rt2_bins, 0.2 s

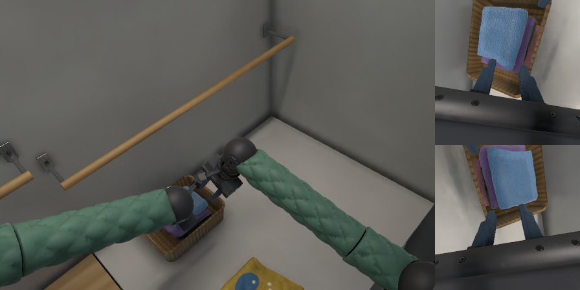R 824 205 178, 25 45 -86, 77 45 46, 37. L 772 296 176, 52 0 -86, -76 -45 -46, 38. Base. Camera 130 243 1037, 71 -9 -70, -21 -97 -10

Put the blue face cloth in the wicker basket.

0 121 119 138 125 122 126 155 119 126 138 133 127 131 156 128 128 128
